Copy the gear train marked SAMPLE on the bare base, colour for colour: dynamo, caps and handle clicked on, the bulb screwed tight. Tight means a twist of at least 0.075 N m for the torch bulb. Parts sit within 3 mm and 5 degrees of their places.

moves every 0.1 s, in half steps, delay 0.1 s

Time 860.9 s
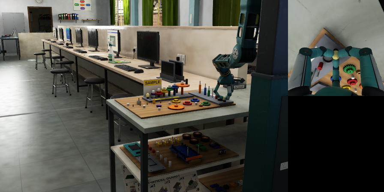C515 R617612668500600500410500456013t500485635i512507635m487508636e614537597

R501498502500616500500t500511492i485492488m516491487
R501498502497616499500i485491488
R501498502498616501500t500511492
R501498502498618501500
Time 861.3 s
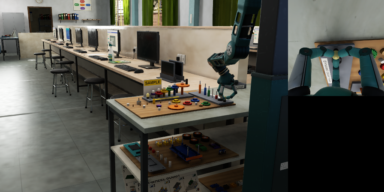C515 R617612668500600501406500535013t500486635i513507635m487508635e612533612

R501498502498618501500
R501498502498610501500
R500498500498570501500
R502498499498530501500
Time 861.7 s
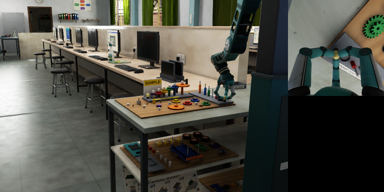C515 R617612668500600500451500587013t500486635i513507636m487507635e613529623

hold
Ri484490486
Rt500508494i487493490m512493491
R500498500t500503498i495497497m504497497
Rt500499500i500500501m499500500
Rt500498500i501501500
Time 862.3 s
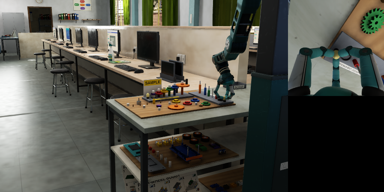C515 R617612668500600500454500589013t500486636i513508636m487507635e614529623

Rt500498500i502501500m498501500
Rt500498499i502501499
Rt500496500i504502499m496502500
hold
Rt500497501
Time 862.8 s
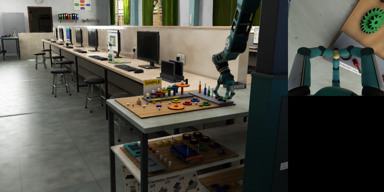C515 R617612668500600500454500589021t500481635i517510636m484509636e614529623

R500494500500474500500
R500488500500432500500
R497474499502428499500
R495460499504458500500
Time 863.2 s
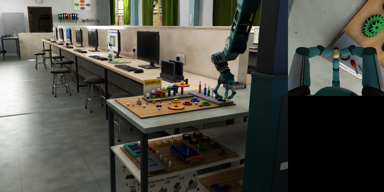C515 R617610668500600500430500572025t500479636i519511636m482510636e612531618

R471454499509470499500i499499500
R441456498513458499500
R414460500513440499500
R401462501508430498500t500501500
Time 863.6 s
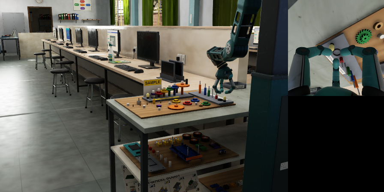C515 R609601668499600507413496548025t500479636i518510636m482510636e609534608

R394462503502428496500
R394462503501428497500
R394462503501426497500
R394464503501426497500
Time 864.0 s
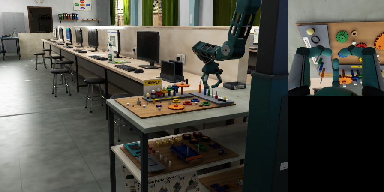C515 R587593669498600508400498498024t500480636i517510636m482510636e603534606

R394464503502426499500
R394464503502426499500
R394464503503426498500
R393464504503426498500
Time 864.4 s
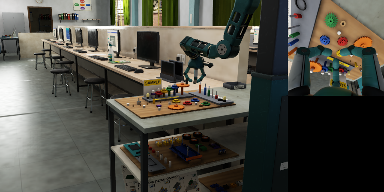C515 R565585670496600508415501448024t500480636i517510636m482510636e595532607

R394466503502426496500
R394466503502426496500
R393466501502424499500
R393466501502424499500
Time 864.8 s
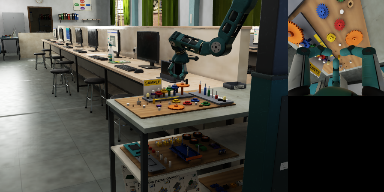C515 R543578670495600507454504412024t500480636i517510636m482510636e587529609

R392466502501424497500
R393468504499426494500
R404474504496434493500
R420482503493444492500
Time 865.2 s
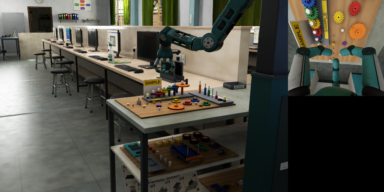C515 R521571671497600504506504400024t500480636i517510636m482510636e576522613

R448490503494462494500
R478496502
hold
hold
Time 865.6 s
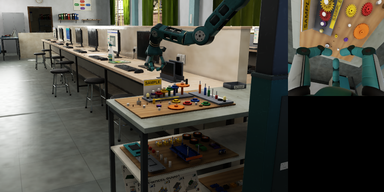C515 R512570671500600500528500404024t500480636i517510636m482510636e571517616

hold
R500500500
hold
R500508500e500506500
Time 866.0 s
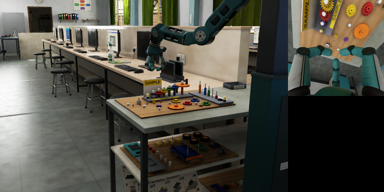C515 R512570671500600500528500404024t500480636i517510636m482510636e571518616

R500520500e500518500
R502532499e500532500
R500542500e500540500
R500554500e500542500
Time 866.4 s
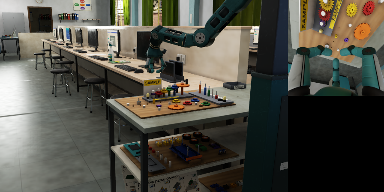C515 R512574671500600500528500404024t500480636i517510636m482510636e571523616

R500548500e500542500
R500544500e500542500
R500540500e498542501
R500542500e498542501
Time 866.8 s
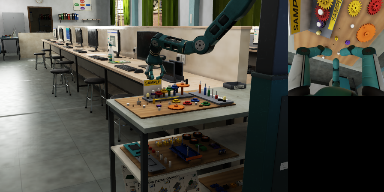C515 R512585671500600500528500404024t500480636i517510636m482510636e571532616

R500540500e500542500
R500542500e500542500
R500540500e500542500
R500540500e500542500
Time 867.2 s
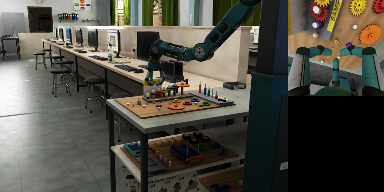C515 R512593671500600500528500404024t500480636i517510636m482510636e571540616

R500542500e500542500
R500544500e500542500
R500542500e500542500
R500540500e500542500
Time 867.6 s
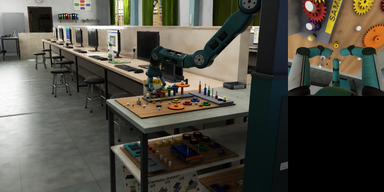C515 R512602671500600500528500404024t500480636i517510636m482510636e571549616

R500538500e500542500
R500530500e498542501
R500518500e498530501
hold
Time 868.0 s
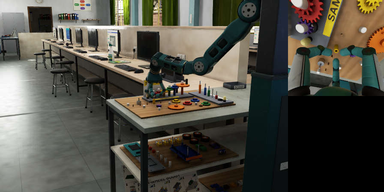C515 R512609671500600500527500404024t500480636i517510636m482510636e571557616

hold
R502500499
hold
hold
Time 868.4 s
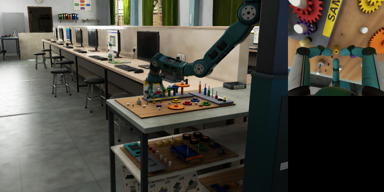C515 R512609671500600500528500404024t500480636i517510636m482510636e571557616

R500520500
R500536500t500502500i498499500m502499500
R502534499t500504500i496498500m504498500
R501518502t500504500
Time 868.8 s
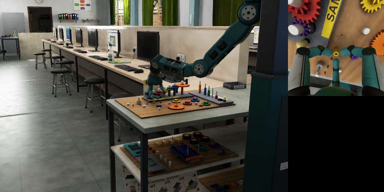C515 R512614671500600500528500404022t500481636i517510636m483510636e571558616

R501508502t500504500i496498500m504498500
R500502500t500504500i496498500m504498500
Rt500504500i496498500m504498500
R500498500t500500499i499499499m501499499
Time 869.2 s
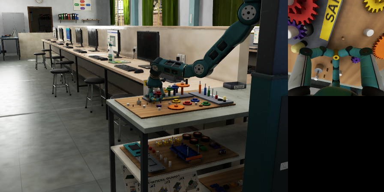C515 R512615671500600500528500404012t500486636i513507636m487508636e571558616

R500484500t500502497i495497496m505497496
R500468500t500505495i492495493m509495493
R502450499t500507496i491495493m510494493
R508440502499502498500
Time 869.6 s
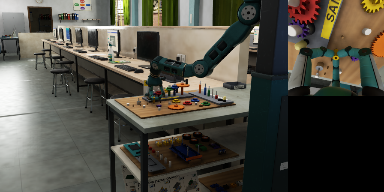C515 R512611671500600500527500404010t500487635i511506635m488507635e571558616

R536450509499516498500
R570468519500530500500
R594484525500540500500
R605484528500544500500m509495493
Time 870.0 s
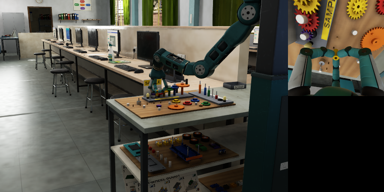C515 R522602673499600501514501401010t500487635i511506635m488507635e576561616

R608486529499548498500
R608486529499548498500
R607488527499548498500
R608488529499546498500
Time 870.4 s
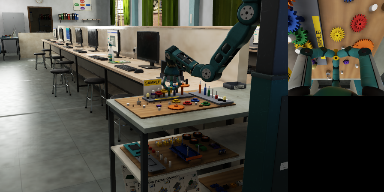C515 R544599679499600500480500402010t500487635i511506635m488507635e585565617

R610490528499546498500
R610488528499548498500
R607490527499548498500
R608490529501546497500
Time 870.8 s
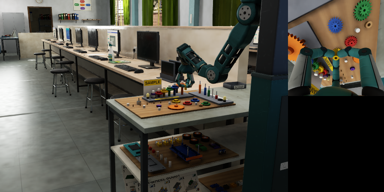C515 R567597684499600500449500414010t500487635i511506635m488507635e593566620

R608490529501546497500
R608492529499548498500
R608492529500548500500
R605496528500544500500
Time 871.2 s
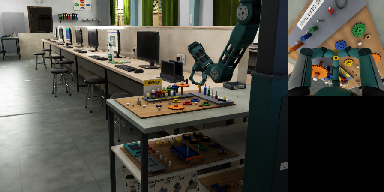C515 R589595690500600500423500436010t500487635i511506635m488507635e600566625

R585504521499536498500
R559510513499526498500
R530510508501514497500
hold
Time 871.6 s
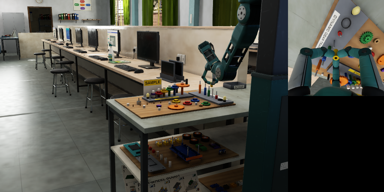C515 R605596694499600500410499456010t500487635i511506635m488507635e605565628

hold
hold
hold
hold
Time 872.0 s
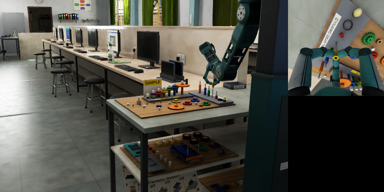C515 R605596694500600500410500456010t500487635i511506635m488507635e605565628

R499504498499500503500
R499508498500500504500
R501510497
R502512499
R500512500
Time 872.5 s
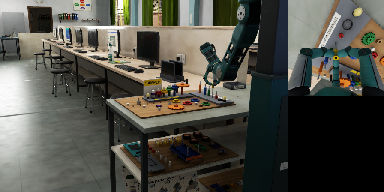C515 R605598694498600500410499456010t500487635i511506635m488507635e605565627

R500512500
R500510500
hold
hold
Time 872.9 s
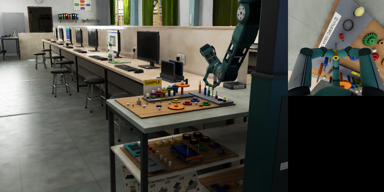C515 R605600694498600500410499457010t500487635i511506635m488507635e606566626

R500502500
R500524500
R500546500
R500558500
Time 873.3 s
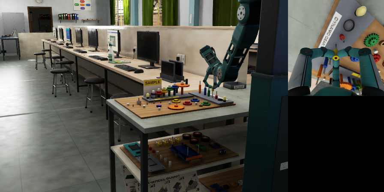C515 R605605694498600500410499456010t500487635i511506635m488507635e606567625

R500554500t500504498i494496496m507495495
R500536500t500501499i498499498m503498498
R500516500t500499500i501500500m499500500
Rt500498500i501501500m499501500
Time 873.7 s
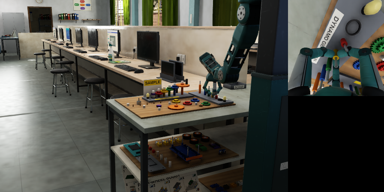C515 R605612694498600500410499456011t500486635i512507635m488507635e606567624

Rt500498500i502501500m498501500
Rt500497500i502501500m498501500
Rt500497500i503502500m497502500
Rt500497500
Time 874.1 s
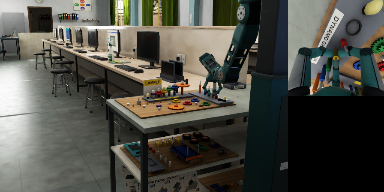C515 R605613694498600500410499456016t500483635i514508635m485508635e606568623

R500494500t500498501i502501501
R500472500t500498501i502501501m499501501
R500444500t500497501i503502501m497501501
R497428499t500492501i507504501m494504501
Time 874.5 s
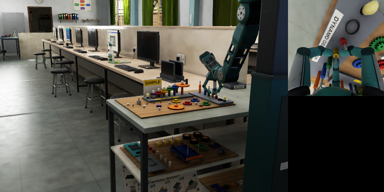C515 R605607694498600501410499456022t500481636i516509636m483510636e606567624

R489430497498494501500t500493500
R457454491498480501500
R425480484500466500500
R402500477502458499500
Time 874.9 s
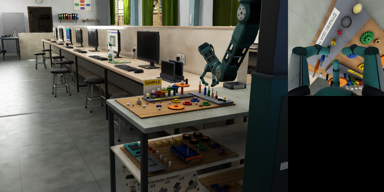C515 R597597692498600500416498445035t500474636i522513637m478513637e603566625

R394504475503454501500
R392504476501452502500
R392504476501452502500
R391506477501452502500
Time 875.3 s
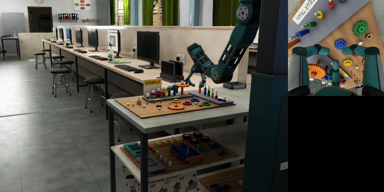C515 R575598687498600501439499421036t500473636i523513637m478513637e596567621

R391508477501452502500
R391508477503452501500
R392506476504452502500
R392506476504452502500
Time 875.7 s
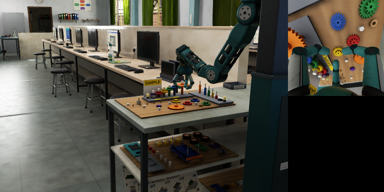C515 R552599683498600502470501405036t500473636i523513637m478513637e588566618

R392508476501452502500
R392508476501452502500
R391508477503452501500
R391508477503452501500
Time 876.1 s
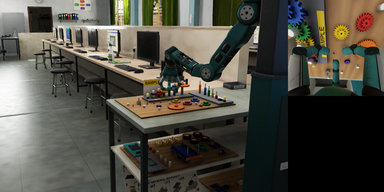C515 R530601678497600502504502400036t500473636i523513637m478513637e580562617

R392510476504452502500
R393510478502452503500
R393510478503452501500
R393510478503454501500
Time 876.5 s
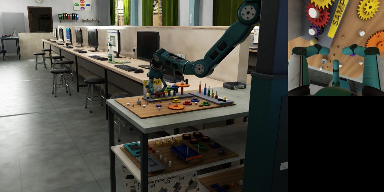C515 R508603673497600502538503407036t500473636i523513637m478513637e569555618

R398514477503456501500
R420518483502464503500
R447522490502476503500
R476516496501488502500
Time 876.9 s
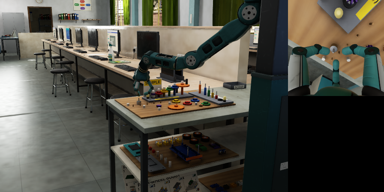C515 R490607669496600503560504420036t500473636i523513637m478513637e560546619

hold
hold
R501500502
hold
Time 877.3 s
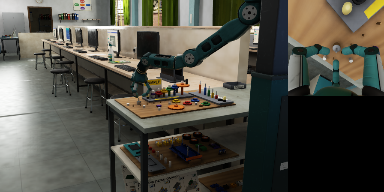C515 R490607669496600503562505421036t500473636i523513637m478513637e559545619

hold
R501518502
R500536500
R502542499
R500538500t500504501i497498500m503498500
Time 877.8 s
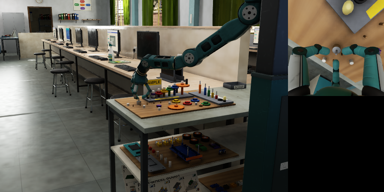C515 R490612669496600503562505421036t500473636i523513637m478513637e558543620

R500530500t500506501i495497500m505497500
R500520500t500506500
Rt500504500i495497500m505497500
Rt500503500i496497500m504498500
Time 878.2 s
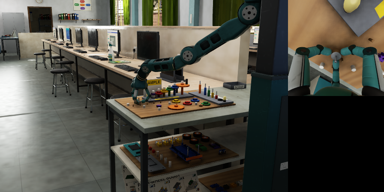C515 R490618669496600503561505421025t500479637i518511637m482511637e557541621

Rt500500499i497499498m503498498
Rt500503496i493496494m507496494
Rt500507493i488493490m512493490
Rt500508494i488493491m512493491
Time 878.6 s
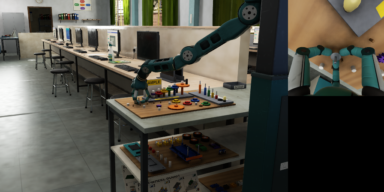C515 R490618669496600503562505421022t500480635i516509636m484510635e557541621

Rt500507496
Rt500505498i491494494m509494494
hold
R500490500e500490500
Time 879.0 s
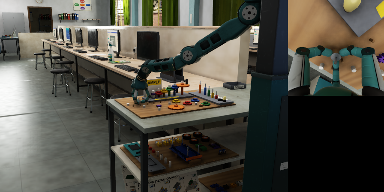C515 R490618669496600503561505421022t500481635i516510636m484509635e557541621

R500474500e500472500
R500456500e502460499
R500446500e503460498
R502446499e505464497
